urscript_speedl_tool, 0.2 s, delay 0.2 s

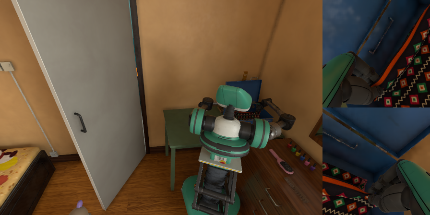R 972 973 1401, 11 99 6, 19 -8 98, 0, tips 15 39 125, 22 51 126, 4 49 126, -12 47 122, -28 49 109. L 748 973 1381, -8 99 11, -36 7 -93, 0, tips 14 -42 124, 24 -49 125, 4 -50 126, -13 -47 122, -28 -49 109. Base. Camera 1080, -1 54 84, 100 3 0

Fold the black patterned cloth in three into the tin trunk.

speedl(in_tool([0.036, 0.059, 0.108, 0.00, 0.00, 0.00]), a=5) # right
rq_move(255) # right
set_thumb([0.000, 0.000, 0.000]) # right
set_index([0.000, 0.000, 0.000]) # right
set_middle([0.000, 0.000, 0.000]) # right
set_ring([0.000, 0.000, 0.000]) # right
set_little([0.000, 0.000, 0.000]) # right
speedl(in_tool([-0.017, -0.052, 0.110, 0.00, 0.00, 0.00]), a=5) # left
rq_move(255) # left
set_thumb([0.000, 0.000, 0.000]) # left
set_index([0.000, 0.000, 0.000]) # left
set_middle([0.000, 0.000, 0.000]) # left
set_ring([0.000, 0.000, 0.000]) # left
set_little([0.000, 0.000, 0.000]) # left
set_base([0.000, 0.000, 0.00])
